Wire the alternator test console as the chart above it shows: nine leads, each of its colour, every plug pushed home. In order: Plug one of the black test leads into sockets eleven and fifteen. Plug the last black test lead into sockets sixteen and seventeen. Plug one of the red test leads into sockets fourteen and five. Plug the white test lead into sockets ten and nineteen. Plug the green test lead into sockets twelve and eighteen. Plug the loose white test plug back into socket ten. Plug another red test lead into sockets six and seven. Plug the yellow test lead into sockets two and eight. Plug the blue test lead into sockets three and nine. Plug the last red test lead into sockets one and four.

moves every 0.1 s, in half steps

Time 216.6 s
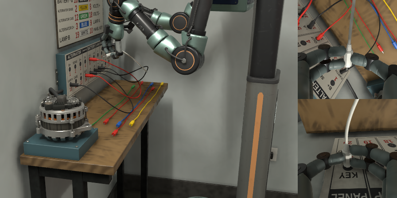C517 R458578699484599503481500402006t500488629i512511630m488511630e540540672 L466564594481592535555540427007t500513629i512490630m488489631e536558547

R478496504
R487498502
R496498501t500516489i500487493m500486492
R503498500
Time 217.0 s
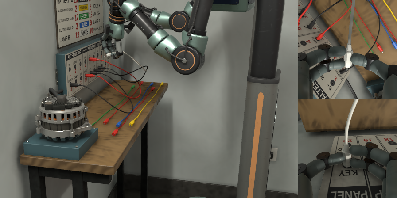C517 R457578699484599503481500402006t500487629i512511630m488511630e539539672 L467564594481592535555540427007t500513629i512490630m488489631e536558548

R504498499
R506498498
hold
hold
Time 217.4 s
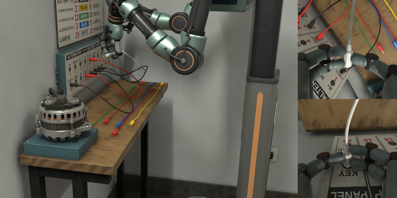C517 R457578699483599503481500402006t500488629i512511630m488511630e540540672 L466565594481592535556540427007t500513629i512490630m488489631e536558547

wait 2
Rt500508495i500493496m500493496
Rt500499500i500499500m500499500
Rt500498500i500501500m500501500
Rt500498500i500502500m500503500
Rt500497499i500504499m500504500
Rm500504500
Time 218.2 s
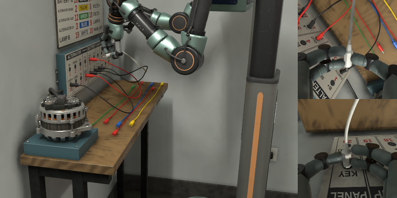C517 R457578699484599503481500402012t500484629i512514630m488513630e540540672 L466565594481592535556540427007t500513629i512490630m488489631e536558547

Rt500498500
Rm500502500
R500498500i500501501
hold
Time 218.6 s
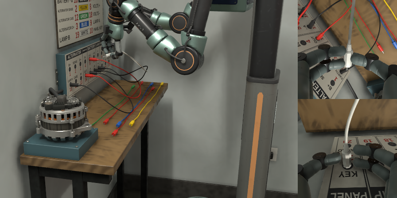C517 R457579699484599503481500402017t500482629i512517630m488516630e540540672 L466565594481592535556540427007t500513629i512490630m488489631e536558547

Rm500501500
R500496500
R509490499t500500501
R526478496
R544476493501506502500
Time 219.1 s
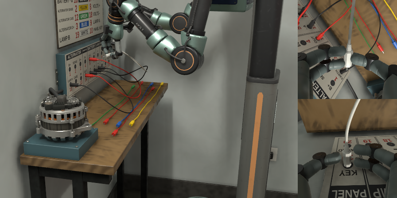C517 R459577698484599503481500402018t500482630i512517631m488517630e541541672 L466565594481592535556540427007t500513629i512490630m488489631e536558547

R555482494501514502500
R556494496500524500500
R548504502498532501500
R542510504498538501500
